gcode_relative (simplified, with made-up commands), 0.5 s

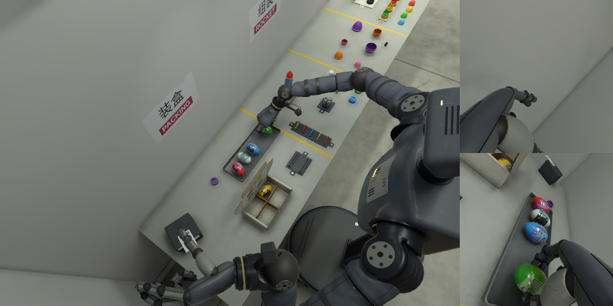R 565 -289 849, 12 -5 -99, 40 92 0, 42, tips 15 19 124, 23 76 125, 6 76 125, -9 40 63, -21 39 56. L 510 433 1486, 99 -11 -2, -11 -97 -22, 96, tips 15 12 123, 23 -106 124, 6 -106 125, -10 -40 66, -22 -39 60. Camera 328 412 2030, 26 -38 -89, -90 -42 -9

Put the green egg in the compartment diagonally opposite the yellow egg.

T1 G91 G1 X-56.6 Y38.0 Z51.9 A2.2 B2.3 C-9.8 S26.9
T1 M100 (index) 0.5 -0.9 0.0
T1 M100 (ring) -0.9 0.0 -2.9
T1 M100 (little) -0.3 -0.1 -2.2
